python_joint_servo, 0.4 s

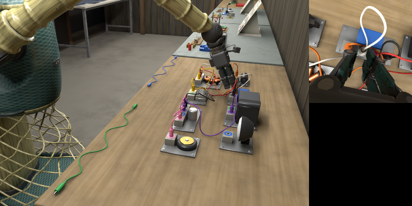R joints 126 -4 22 73 -44 -38 58, 979 -11 60, 42 -8 -91, -23 -97 -1, 22. Torso joints 489. Base. Camera 755 -1140 501, -8 89 -44, 100 10 0
arm.servo_j([2.201, -0.076, 0.376, 1.283, -0.760, -0.662, 1.013])
arm.gripper.move(0.022)
torso.move(0.489)
base.move(0.000, 0.000, 0.000)

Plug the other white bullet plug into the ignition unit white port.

arm.servo_j([2.084, 0.001, 0.531, 1.044, -0.635, -1.025, 0.785])
